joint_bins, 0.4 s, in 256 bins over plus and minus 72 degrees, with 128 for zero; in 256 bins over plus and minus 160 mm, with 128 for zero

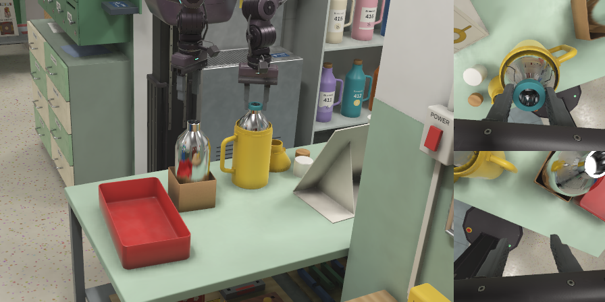R joints 98 44 -102 117 -82 2 133, 412 -159 282, 0 0 -100, 49 -87 0, 56. L joints 102 10 -115 86 -68 13 139, 492 19 251, 0 0 -100, -45 -89 0, 42. Torso joints 859. Base. Camera 1995 -845 924, -80 42 -43, 44 90 5

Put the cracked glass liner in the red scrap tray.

128 128 128 128 128 128 128 131 129 128 129 129 127 128 128 69 128 128 128 128
